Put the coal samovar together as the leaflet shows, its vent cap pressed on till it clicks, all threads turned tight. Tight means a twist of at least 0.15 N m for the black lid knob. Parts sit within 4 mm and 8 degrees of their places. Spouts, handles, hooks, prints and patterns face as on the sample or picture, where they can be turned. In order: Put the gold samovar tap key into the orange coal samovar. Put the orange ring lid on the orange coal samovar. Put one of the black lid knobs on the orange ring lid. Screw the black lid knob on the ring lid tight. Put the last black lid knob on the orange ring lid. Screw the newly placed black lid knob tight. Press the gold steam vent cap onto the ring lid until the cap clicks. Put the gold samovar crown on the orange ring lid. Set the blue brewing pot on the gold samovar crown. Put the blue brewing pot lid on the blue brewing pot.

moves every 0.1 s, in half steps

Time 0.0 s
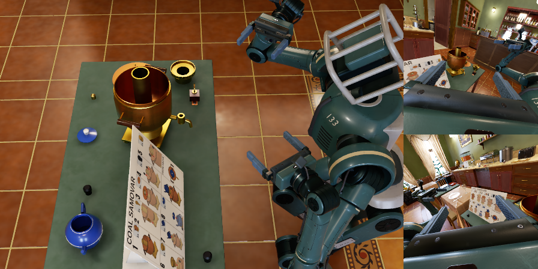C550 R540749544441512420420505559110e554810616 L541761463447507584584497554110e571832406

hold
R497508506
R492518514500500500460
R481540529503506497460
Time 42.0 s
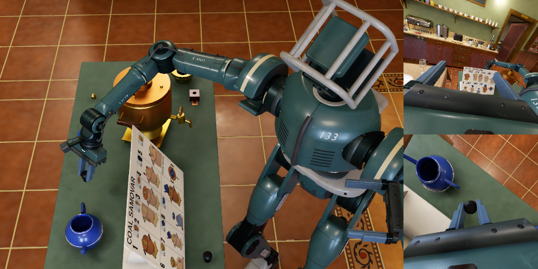C550 R406833489475593472424499565026e470767557 L574727392401507515515497599110e636798377

R536400476500526500500
R543404477500526500500
R551410477500528500500
R557414477501528499500
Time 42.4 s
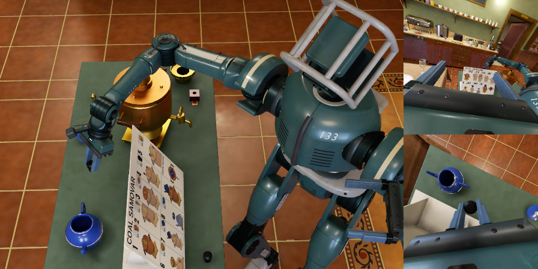C550 R415813485470593477438499578026e472763560 L574727392401507515515497599110e636798377

R563416476501526499500e499482501
R566420476500526500500e495482493
R570422475499528499500e494484489
R573426475499528499500
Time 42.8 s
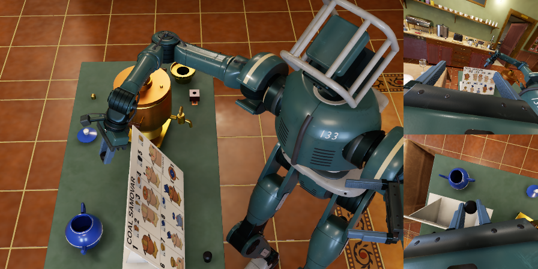C550 R429796480467593483454500589026e471760559 L574727392401507515515497599110e636798377

R574430473501526499500
R578434472501526499500
R580438470500524500500
R575444472500520500500
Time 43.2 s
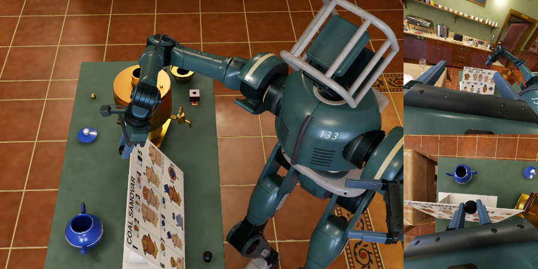C550 R445783474464593489471499596026e468757552 L574727392401507515515497599110e636798377

R560456476501512499500
R543470483
R526482489499502499500
R515488492
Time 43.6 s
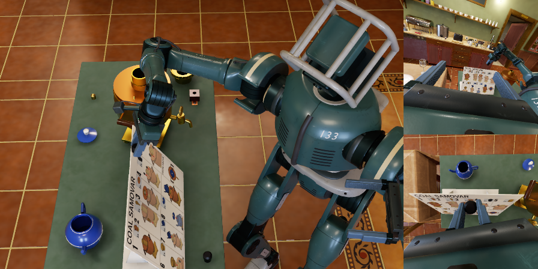C550 R453777471464593491474499597026e465754545 L574727391401507515515497599110e636798377

R507494495500500500500e500490497
hold
hold
hold
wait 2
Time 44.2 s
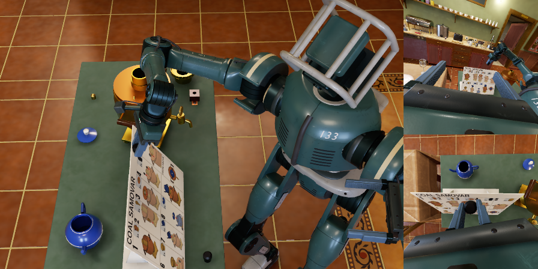C550 R454776470464593491474500597026e465753544 L574727392401507515515497599110e636798377

B499498498
B496493491
B491486481
B487479470
